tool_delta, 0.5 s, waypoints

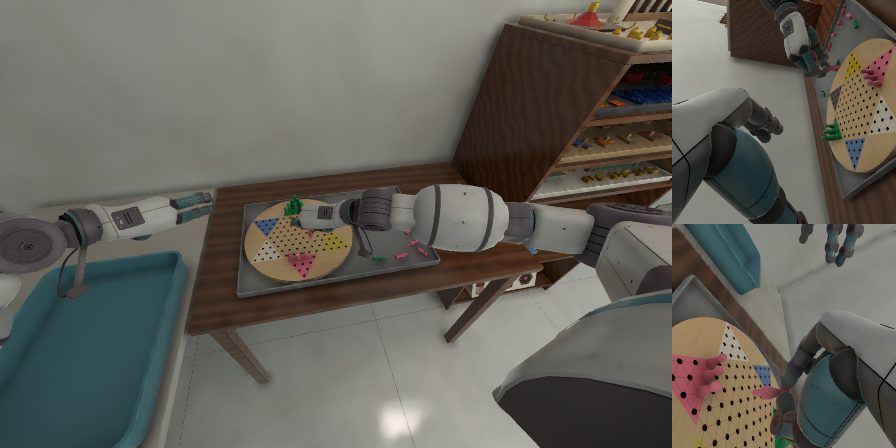R -78 549 512, -26 81 52, -95 -31 0, 0, tips 25 44 133, 27 70 136, 9 56 78. L -373 418 422, -11 66 75, -92 22 -32, 119, tips 21 14 152, 30 -130 154, 6 -130 154. Base. Camera 684, 0 72 69, 100 0 0

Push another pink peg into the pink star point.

R564550491483459446501t502510495i502490495m500500500 L500500500t500500500i500500500m500500500 B500500500
